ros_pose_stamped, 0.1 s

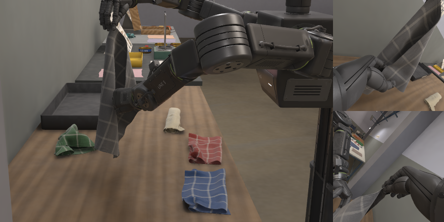R 549 -40 440, 23 44 -87, 40 77 50, 0, tips 12 38 105, 20 43 106, 4 40 106, -11 38 102, -23 40 92. L 500 -2 246, -18 -90 -39, -98 18 6, 15, tips 13 -27 104, 18 -54 105, 4 -55 105, -10 -53 102, -24 -55 91. Base. Camera 445 1259 570, -4 -96 -27, -100 3 1
right_pose: {position: {x: 0.5489, y: -0.0403, z: 0.4395}, orientation: {x: 0.231, y: 0.938, z: 0.252, w: 0.063}}
right_gripper: {position: 0.0000}
right_thumb: {thumb_x: 0.0125, thumb_y: 0.0383, thumb_z: 0.1049}
right_index: {index_x: 0.0204, index_y: 0.0433, index_z: 0.1059}
right_middle: {middle_x: 0.0040, middle_y: 0.0402, middle_z: 0.1064}
right_ring: {ring_x: -0.0106, ring_y: 0.0381, ring_z: 0.1024}
right_little: {little_x: -0.0231, little_y: 0.0397, little_z: 0.0921}
left_pose: {position: {x: 0.4999, y: -0.0018, z: 0.2458}, orientation: {x: 0.547, y: -0.630, z: 0.335, w: 0.437}}
left_gripper: {position: 0.0147}
left_thumb: {thumb_x: 0.0130, thumb_y: -0.0269, thumb_z: 0.1036}
left_index: {index_x: 0.0178, index_y: -0.0535, index_z: 0.1049}
left_middle: {middle_x: 0.0038, middle_y: -0.0549, middle_z: 0.1048}
left_ring: {ring_x: -0.0104, ring_y: -0.0526, ring_z: 0.1020}
left_little: {little_x: -0.0235, little_y: -0.0545, little_z: 0.0914}
base: {forward: 0.0000, left: 0.0000, turn_left: 0.000}

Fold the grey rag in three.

right_pose: {position: {x: 0.5489, y: -0.0402, z: 0.4396}, orientation: {x: 0.231, y: 0.938, z: 0.252, w: 0.063}}
right_thumb: {thumb_x: 0.0155, thumb_y: 0.0613, thumb_z: 0.0950}
right_index: {index_x: 0.0156, index_y: 0.0275, index_z: 0.0989}
right_middle: {middle_x: 0.0039, middle_y: 0.0333, middle_z: 0.1025}
right_little: {little_x: -0.0232, little_y: 0.0397, little_z: 0.0921}
left_pose: {position: {x: 0.4999, y: -0.0019, z: 0.2458}, orientation: {x: 0.547, y: -0.630, z: 0.336, w: 0.438}}
left_gripper: {position: 0.0142}
left_thumb: {thumb_x: 0.0130, thumb_y: -0.0279, thumb_z: 0.1037}
left_index: {index_x: 0.0178, index_y: -0.0525, index_z: 0.1049}
left_middle: {middle_x: 0.0028, middle_y: -0.0549, middle_z: 0.1049}
left_ring: {ring_x: -0.0104, ring_y: -0.0506, ring_z: 0.1020}
left_little: {little_x: -0.0235, little_y: -0.0516, little_z: 0.0914}
base: {forward: -0.0001, left: 0.0001, turn_left: 0.000}
